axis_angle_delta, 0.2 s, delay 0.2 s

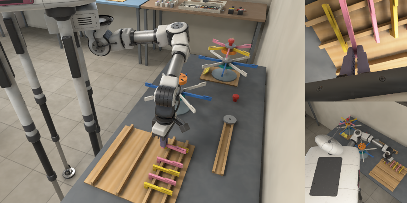R 401 -478 873, 0 0 -100, -67 -74 0, 7. Base. Camera 206 -1047 1538, 20 77 -61, 97 -26 -1

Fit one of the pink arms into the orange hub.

position: 3.6 7.0 6.7; rotation: 0.02 0.02 -1.00 23.3; gripper: 0.0
base: 0.0 0.0 0.0
